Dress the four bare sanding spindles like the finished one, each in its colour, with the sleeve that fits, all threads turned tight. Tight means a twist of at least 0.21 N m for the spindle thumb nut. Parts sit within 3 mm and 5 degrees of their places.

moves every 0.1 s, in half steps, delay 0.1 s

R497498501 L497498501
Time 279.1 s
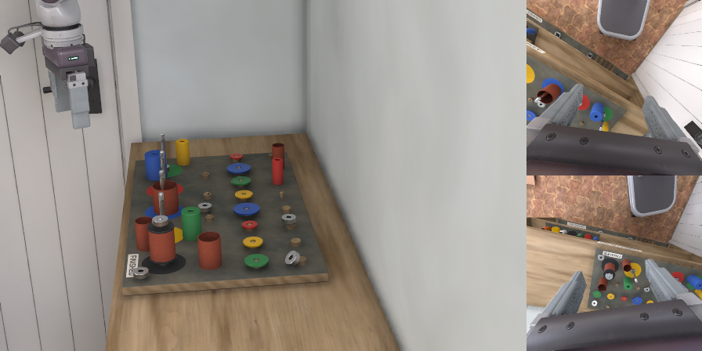C523 R412619596501600500452500588094e373505609 L384639692499600500453499588094e352520696

B503499495
B512496483
B525491467
B537486451
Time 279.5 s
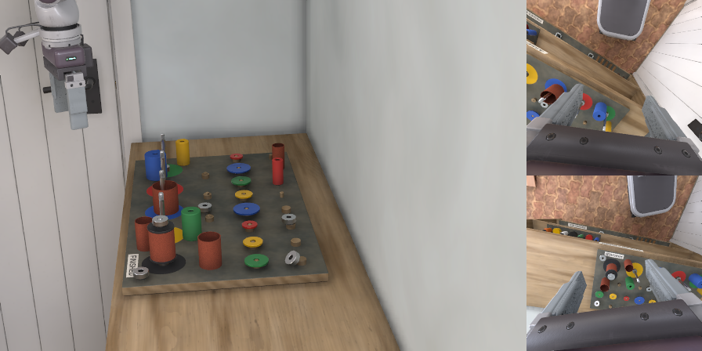C523 R412618593501600500455500589094e374505607 L387639690499600500455500590094e355520695

B545482439
B550479432
B552478430
B551479430
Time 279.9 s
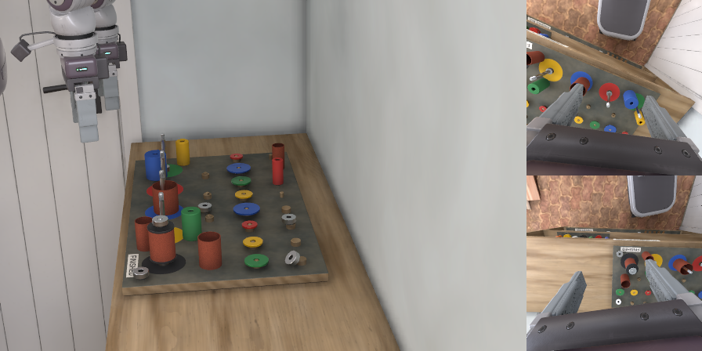C523 R422619577500600500471500596094e385505599 L415639677499600500472499596094e380520688

B545481437
B537485449
B527489462
B515494479
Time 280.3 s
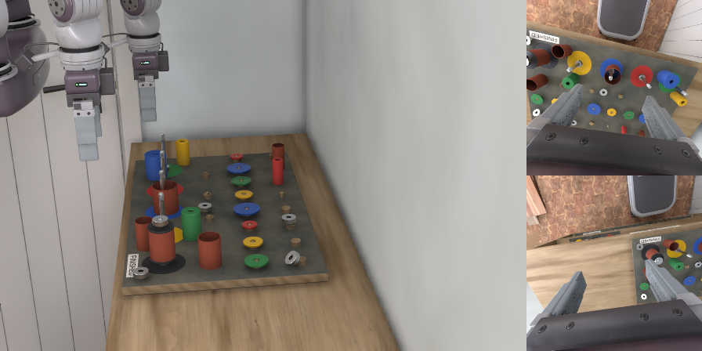C523 R427619559500600500488500599094e394505587 L437639658499600501489499599094e406519675

hold
hold
hold
hold
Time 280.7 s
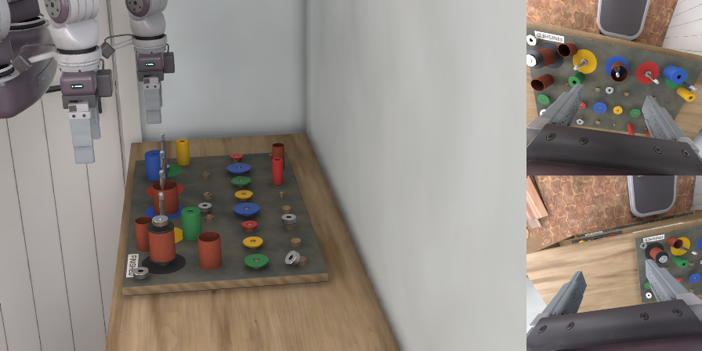C523 R426619557501600500490500600094e395504584 L438639656499600501491499600094e410519672

hold
hold
hold
hold
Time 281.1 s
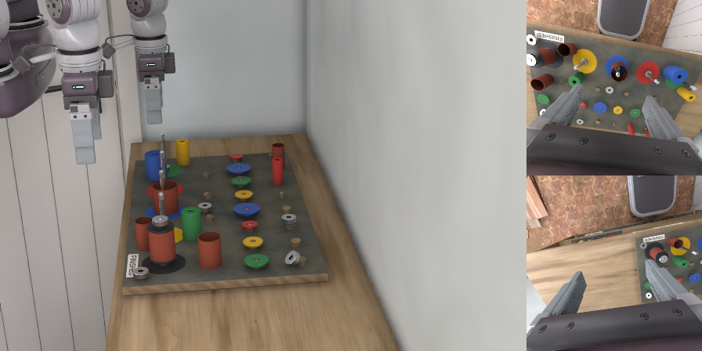C523 R427619557500600500490500600094e396505584 L439639656499600501491499600094e411520672

hold
hold
hold
R499506502e501508498 L499506502e500508500
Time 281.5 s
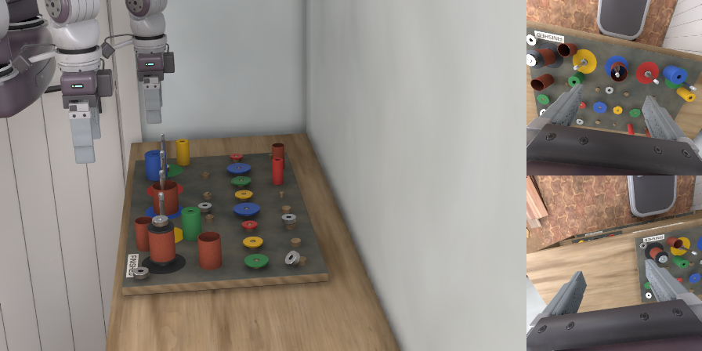C523 R426619557500600500490500600094e396505584 L438639656499600501491499600094e411520672

R499518502e500520500 L499520502e500520500
R499532502e500536500 L499534502e500536500
R498544503e501544498 L498544503e501546498
R496554502e506550494 L496554502e506552497
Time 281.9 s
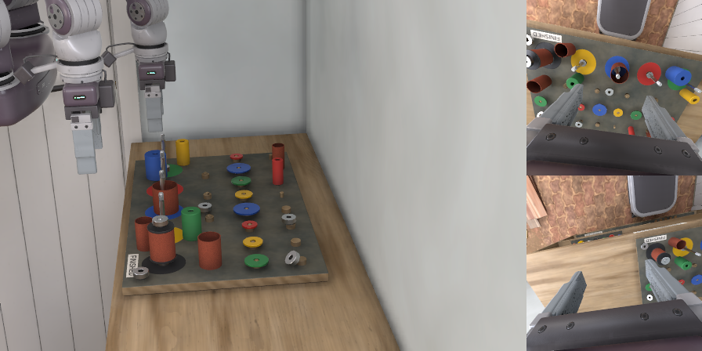C523 R427623557500600500490500600094e396509584 L439643656499600501491499600094e411524672

R496550502e505548496 L497550501e504548498
R499546502e501546498 L497546501e501546498
R499540502e499544502 L499540502e499542502
R496542502e500544500 L498542503e500544500
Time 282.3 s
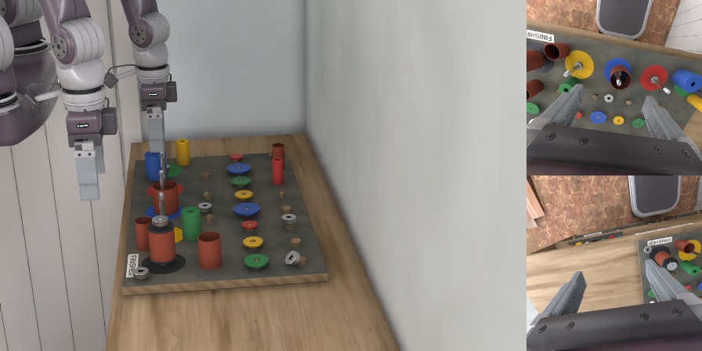C523 R427635557500600500490500600094e397519583 L438655656499600501491499600094e411534672

R496540502e500542500 L498540503e500544500
R499540502e500542500 L497540501e500542500
R499538502e499542502 L497540501e498542499
R497538501e497542501 L499540502e499542502
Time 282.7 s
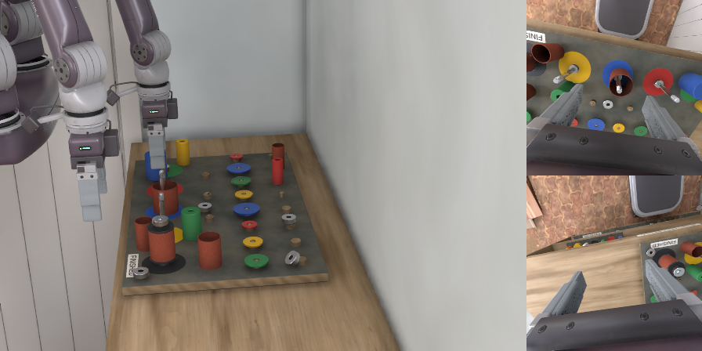C523 R427644557500600500490500600094e397528583 L438664656499600501491499600094e412543672

R496536502e496540502 L499536502e496540502
R498526503e492536507 L498528503e494534503
R498514503e494522506 L496514502e495520501
R497502501
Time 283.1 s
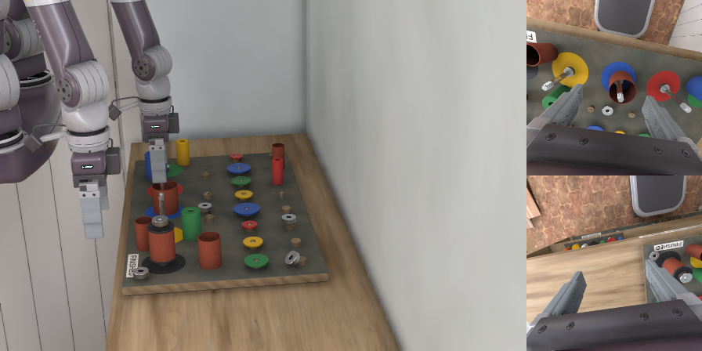C523 R426651557500600500490500600094e396536584 L439671656499600501491499600094e411551672

R497498501
hold
hold
L503510518
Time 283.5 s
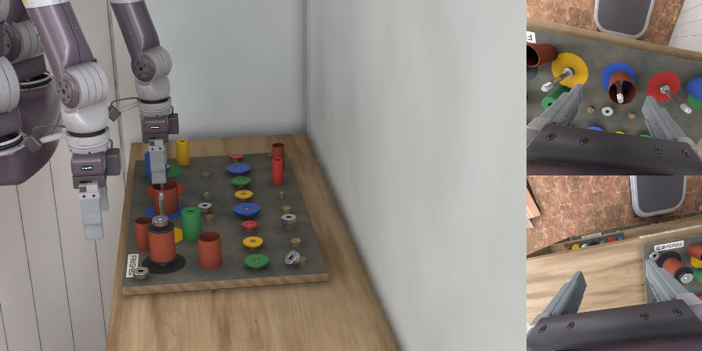C523 R426651557500600500490500600094e396537584 L438671656499600501491499600094e410552672

L509522533500500500474
L507528527
L502528513
L498518503
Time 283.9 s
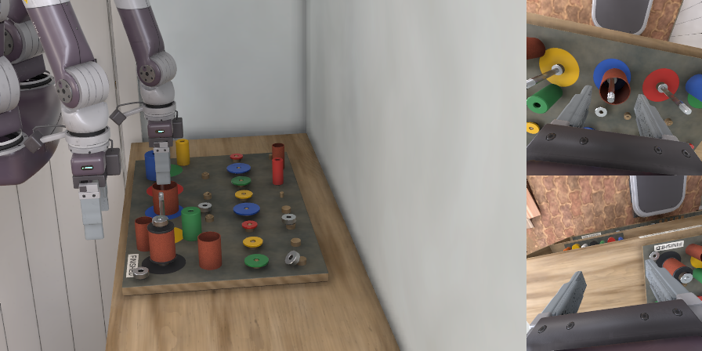C523 R426651557500600500490500600094e396537584 L440676661499600501491499600068e414554674

hold
hold
hold
hold
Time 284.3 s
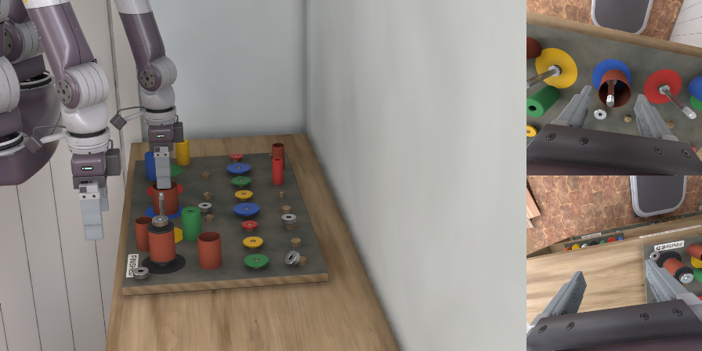C523 R426651557500600500490500600094e396537584 L440678661499600501491499600068e415556673

hold
L498498503
hold
hold
L496498502
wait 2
L497518501
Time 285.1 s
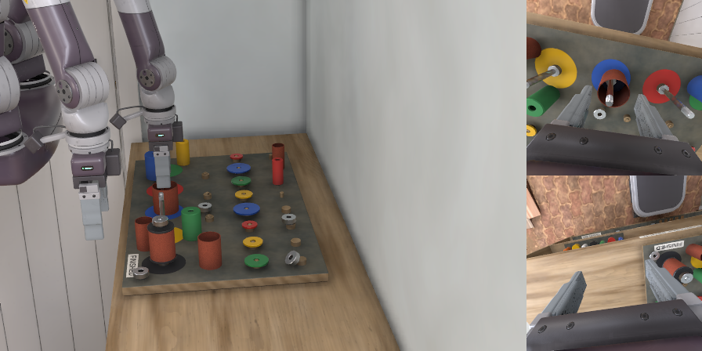C523 R426651557500600500490500600094e396537584 L440677661499600501491499600068e415556674

L496538502498498499500
L498546503
L499542502
L499530502
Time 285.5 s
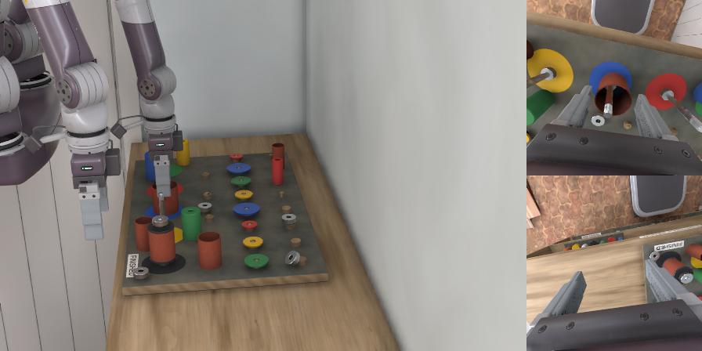C523 R426651557500600500490500600094e396537584 L440684661499600500490500600068e418561672

L499518502
hold
L496502502
hold
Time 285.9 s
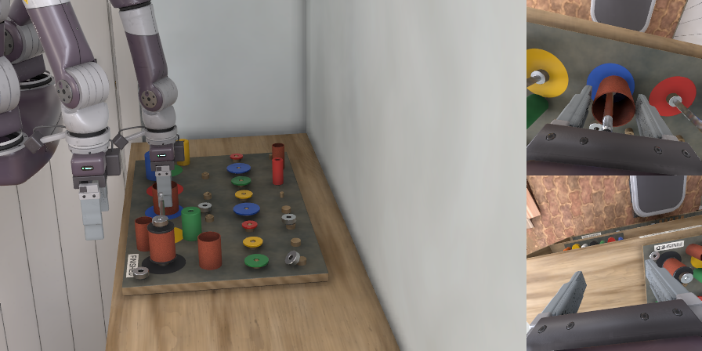C523 R426651557500600500490500600094e396537584 L440688661499600500490500600068e420565671

L497498501500500500482
hold
hold
hold
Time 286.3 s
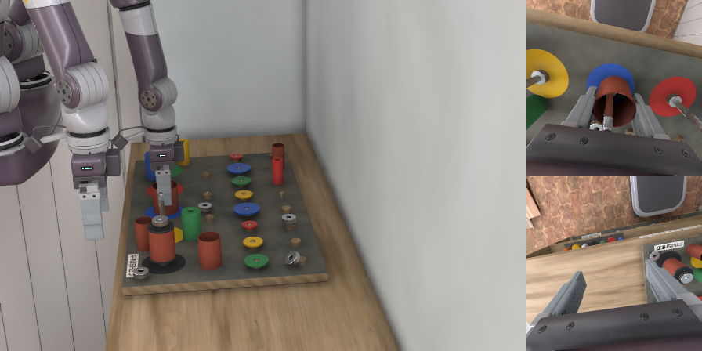C523 R426651557500600500490500600094e396537584 L440688661499600500490500600054e420565671

L498484503
L498456503
L497426501
L497402501
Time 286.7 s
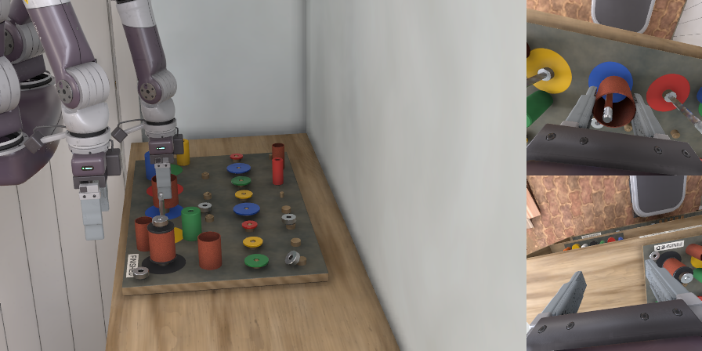C523 R427651557500600500490500600094e396537584 L440683661499600500490500600054e418561672

L499388506
L501386514
L516410537502500501500
L535448571
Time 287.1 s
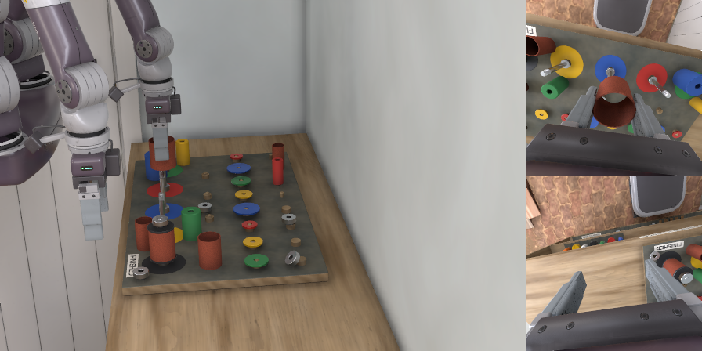C523 R426651557500600500490500600094e396537584 L440660663500600500490500600054e407546678

L545492593
L546528596
L540560579
L527586557
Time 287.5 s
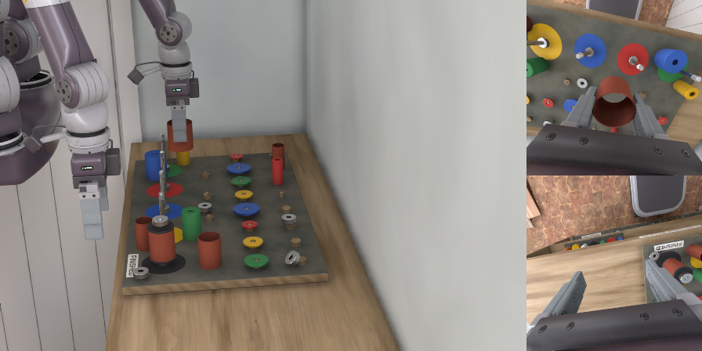C523 R426651557500600500490500600094e396537584 L449661680499600500490500600054e409545688

L515598534
L508600518
L504582509
L500558504
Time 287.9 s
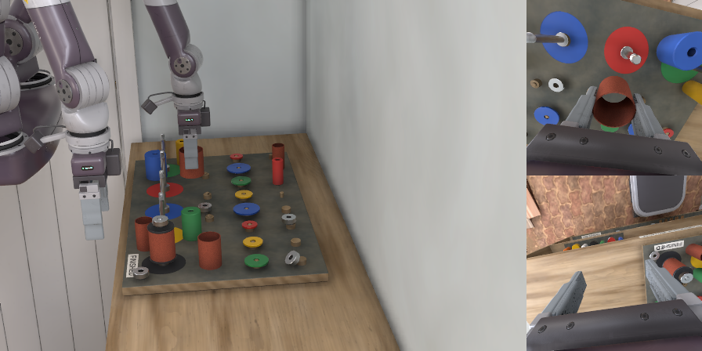C523 R427651557500600500490500600094e396537584 L452681686498600500490499600054e422558691

L498536503
L497520501
L497512501
L499506502
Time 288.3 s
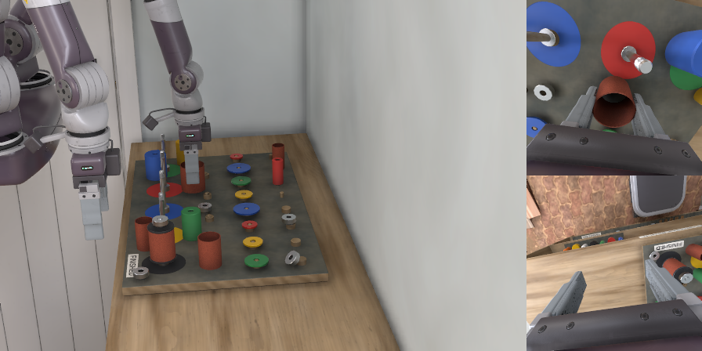C523 R426651557500600500490500600094e396537584 L452688686499600500490500600054e426565690

hold
L499500502
hold
hold
L497500501500500500510
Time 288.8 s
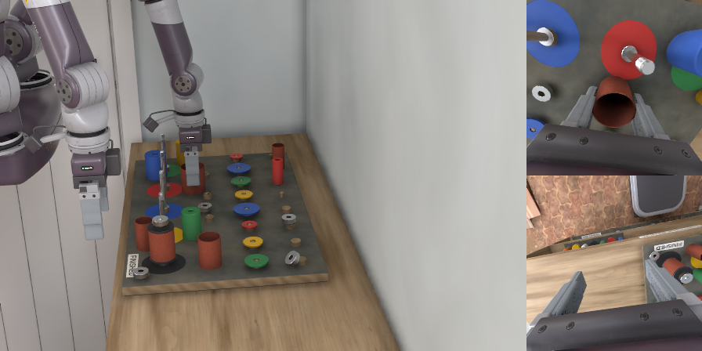C523 R426651557500600500490500600094e396537584 L453689686499600500490500600054e427566690

L497500501500500500509
hold
hold
L499484502
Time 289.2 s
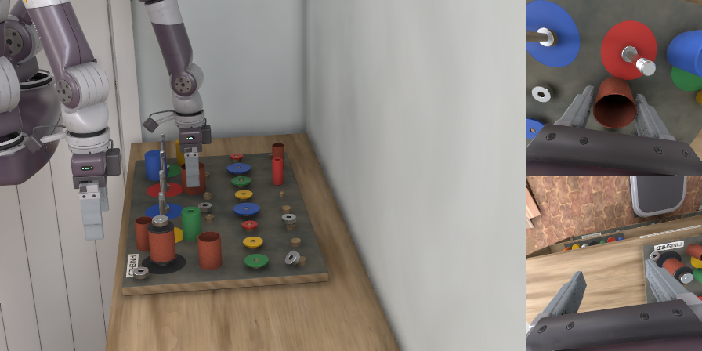C523 R426651557500600500490500600094e396537584 L453689686499600500490499600063e427566690

L499460502
L500434504
L504416509
L522420526500500500508
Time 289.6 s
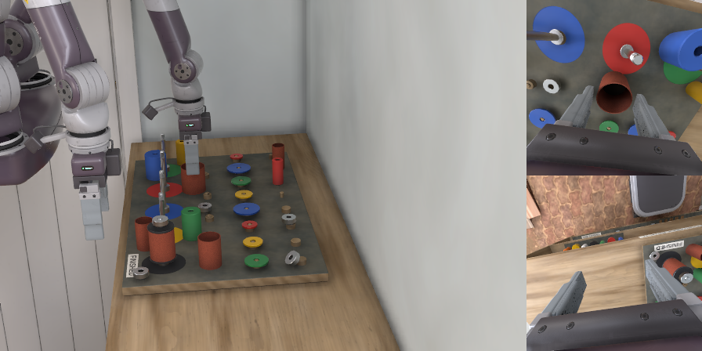C523 R426651557500600500490500600094e396537584 L453679687499600500490500600063e424561691

L549448552
L568478570
L576496577
L573516573
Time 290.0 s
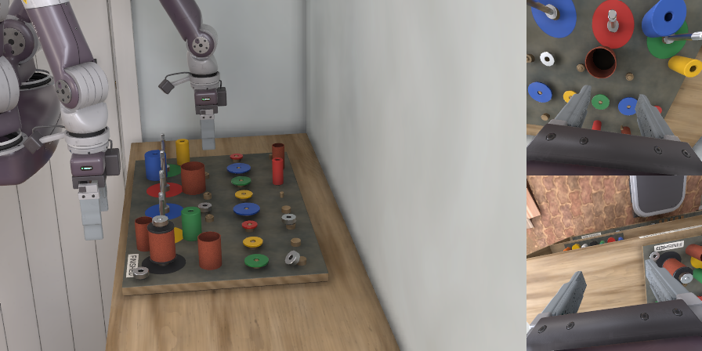C523 R426651557500600500490500600094e396537584 L464670697499600500490500600071e422556697

L566538566
L550558553
L533570535
L515564518
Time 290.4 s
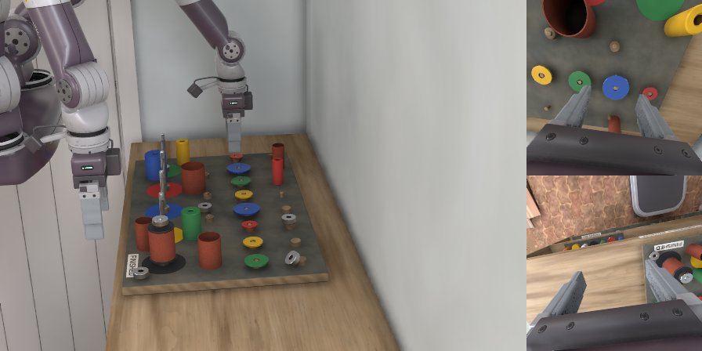C523 R426651557500600500490500600094e396537584 L477679709499600500490500600071e430567705

L506548506
L502528501
hold
L497500501
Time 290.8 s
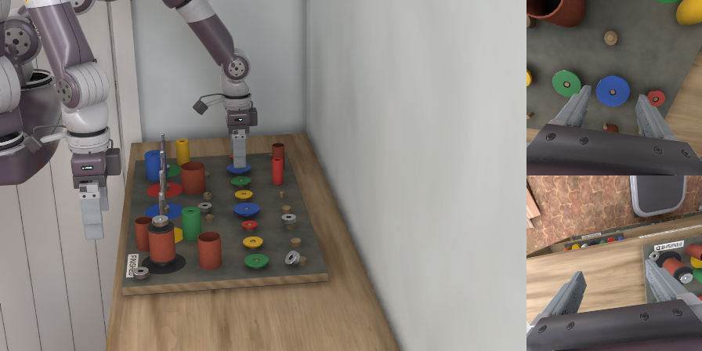C523 R426651557500600500490500600094e395537584 L478688711499600500490500600071e434576707

hold
hold
L498512499
L497522498
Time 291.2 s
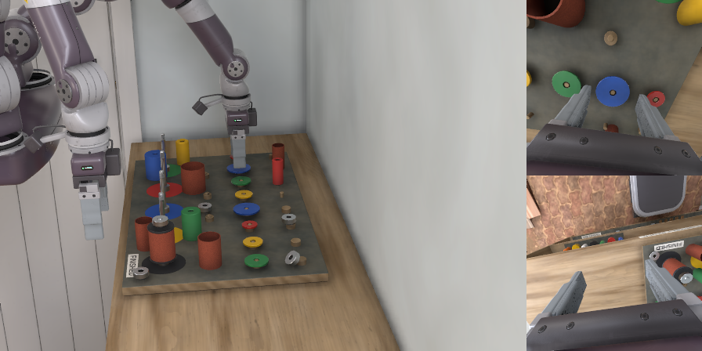C523 R426651557500600500490500600094e396537584 L478688710499600500490500600071e434576707

L497524498
L498518499
L497510501
L497504501
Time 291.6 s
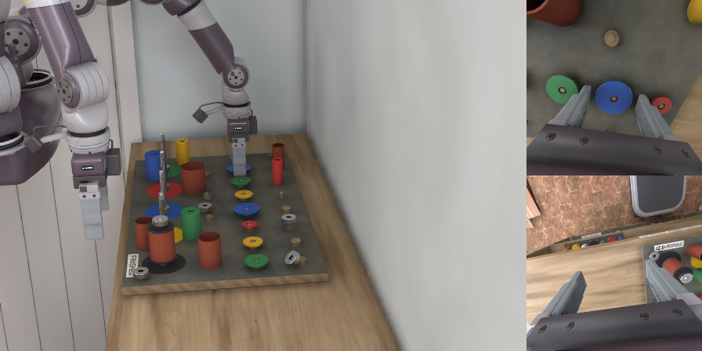C523 R426651557500600500490500600094e396537584 L478693710499600500490500600071e436580706

hold
hold
L499498502500500500480
hold
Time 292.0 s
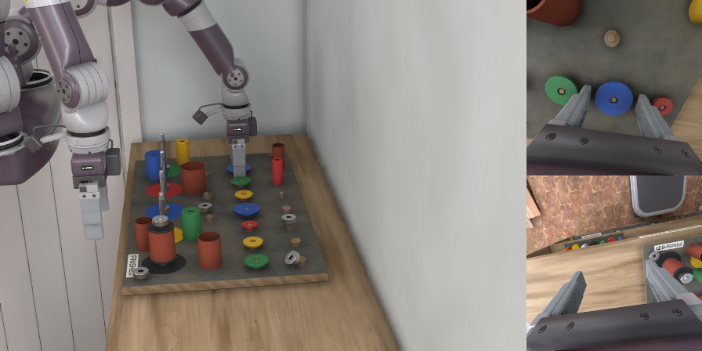C523 R426651557500600500490500600094e396537584 L478693710499600500490500600071e436580706

hold
hold
L497494501
L497472498500500500494
L494446494
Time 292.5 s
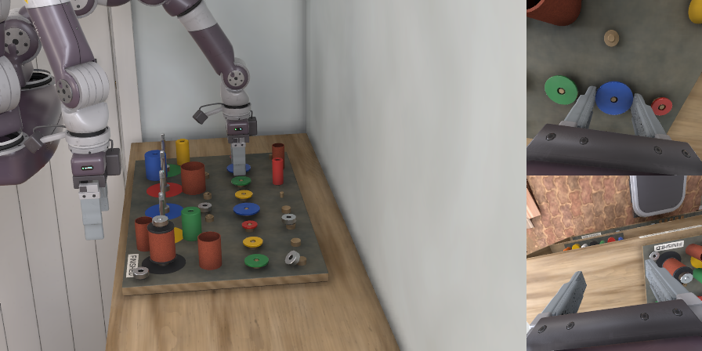C523 R426651557500600500490500600094e396537584 L478693710499600500490500600056e436580706

L482420480
L468412463500500500500
L453424442
L443442427
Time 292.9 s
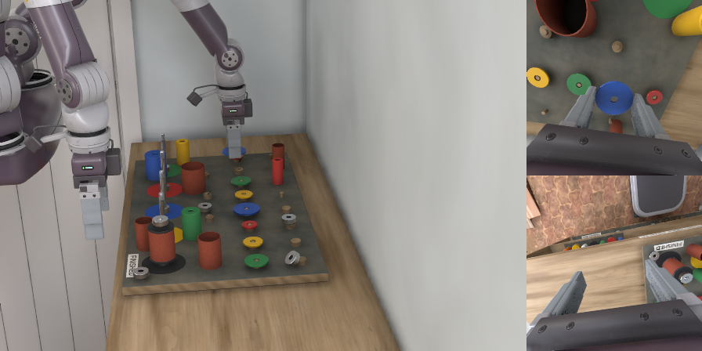C523 R426651557500600500490500600094e396537584 L475679706500600501490499600056e430567703

L434462418
L432476414
L430488410
L430496410
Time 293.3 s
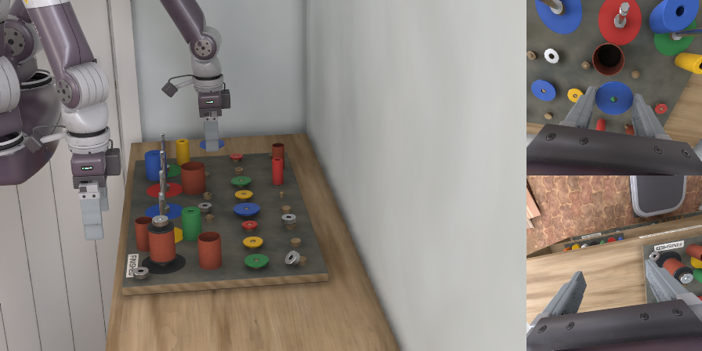C523 R426651557500600500490500600094e396537584 L462670690500600501490499600056e421556694

L430498410497500501500
L429498412
L434500418
L441500426
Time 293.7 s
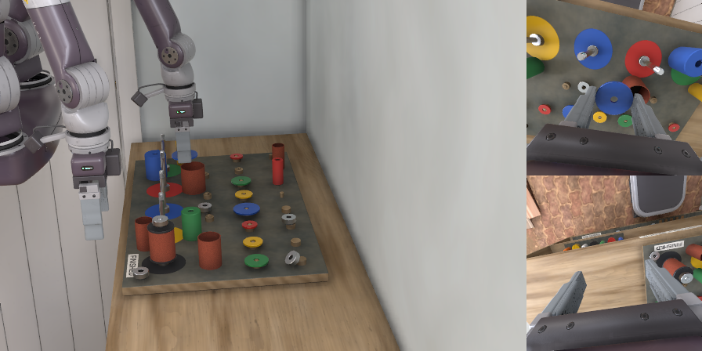C523 R426651557500600500490500600094e396537584 L449669672500600501490499600056e414552683

L455500446
L472500465
L486500485
L493498496
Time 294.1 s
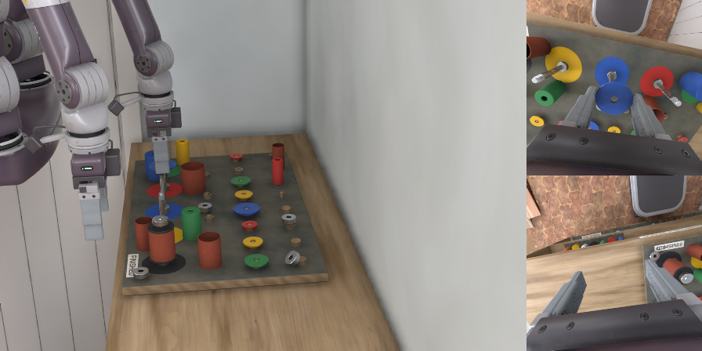C523 R426651557500600500490500600094e396537584 L439670660500600501491499600056e409551675

hold
hold
L499504502
L499508502
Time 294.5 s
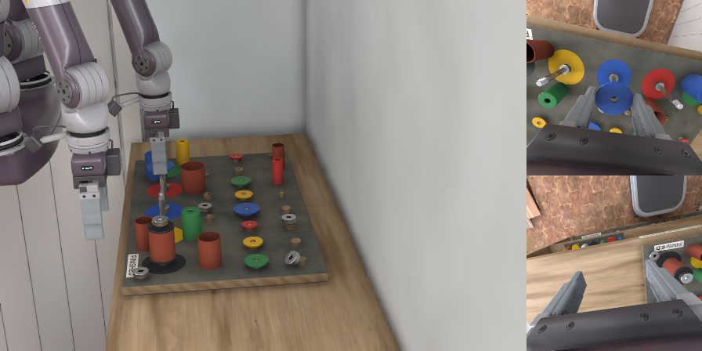C523 R426651557500600500490500600094e396537584 L439670659500600501490499600056e409551675

L499510502
L497510501
L496512502
L499514502
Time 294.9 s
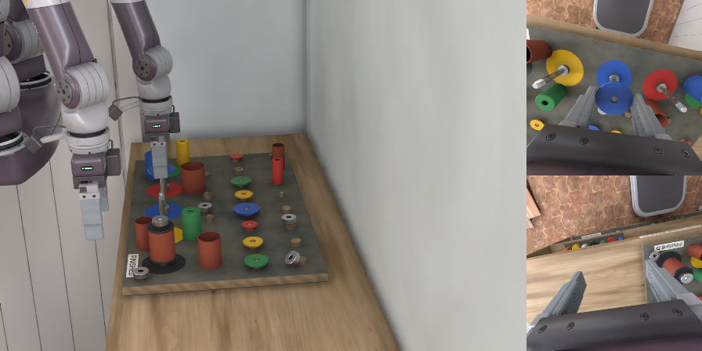C523 R426651557500600500490500600094e396537584 L439672659500600501490499600056e410552674

L499528502
L499544502
L498554503
L499554502
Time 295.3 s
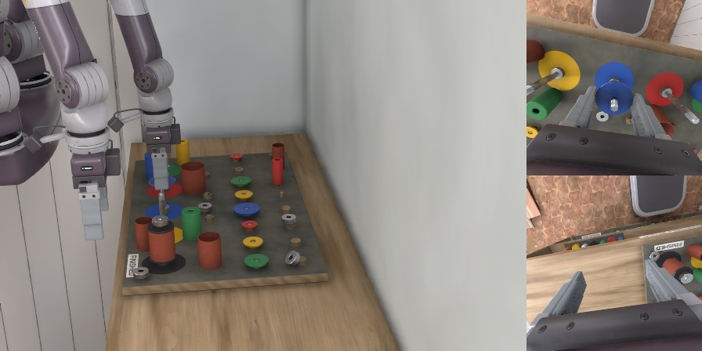C523 R426651557500600500490500600094e396537584 L439680659499600501490499600056e414557672

L497554501
L497550501
Re499500502 L496536502e522528490
L499518502
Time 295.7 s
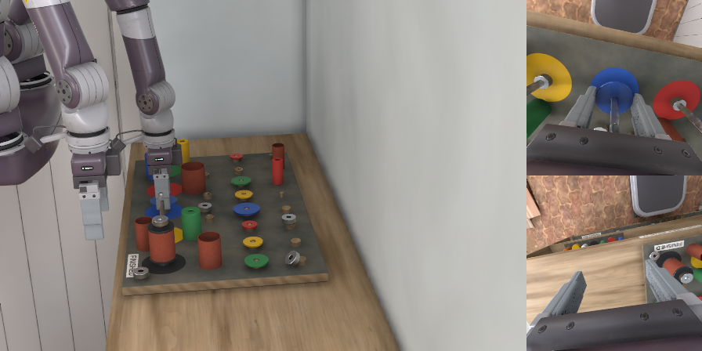C523 R426651557500600500490500600094e396537584 L439691659499600501490499600056e419566670

L499506502
hold
hold
hold
L499498502500500500510
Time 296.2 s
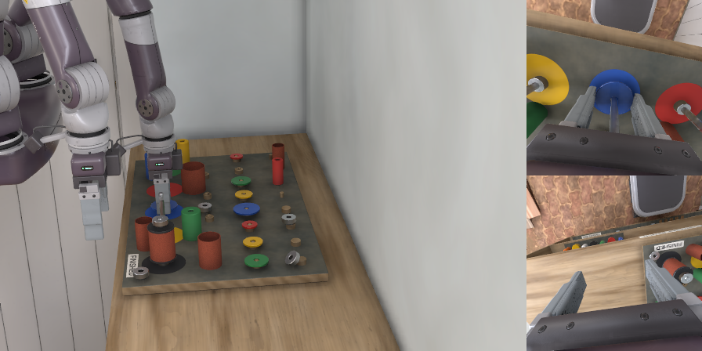C523 R426651557500600500490500600094e395537584 L439692659500600501490499600056e421568669

hold
hold
hold
L497484501
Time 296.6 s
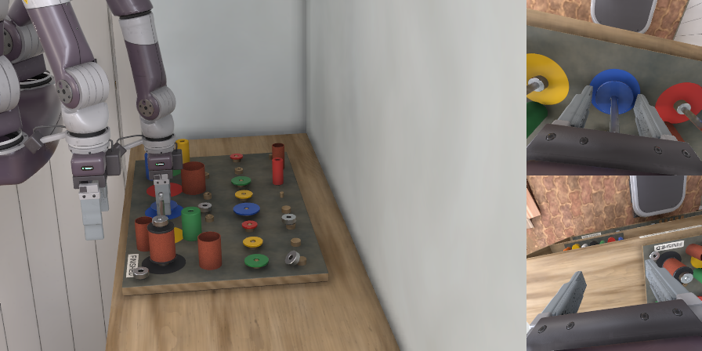C523 R426651557500600500490500600094e395537584 L439692659500600501490499600066e421568669

L497458501
L497428505500498500497
L496402507500496500500
L493398524500492500500
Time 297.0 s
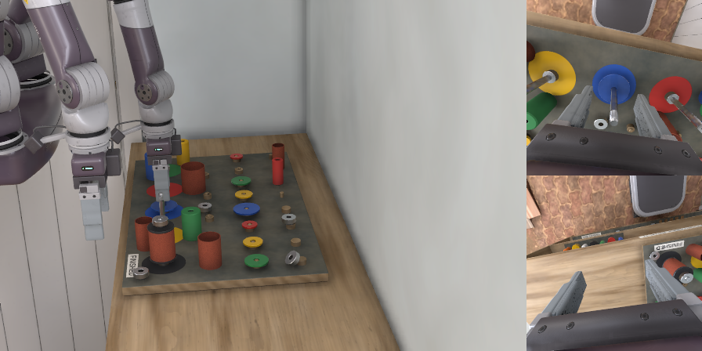C523 R426651557500600500490500600094e395537584 L439682659500600500490500599063e417561671

L490406550500490500500
L482434578501488503500
L479460599501486503500
L475484610502486501500
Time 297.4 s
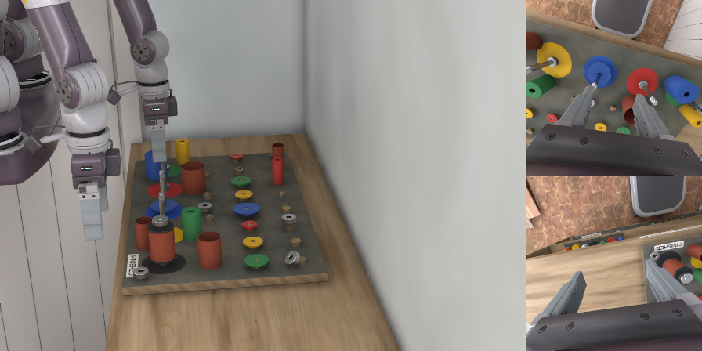C523 R426651557500600500490500600094e395537584 L437665670500600500482500598063e407546681

L475496615502488501500
L475504615502488501500
L476512613502486501500
L477528600503486499500
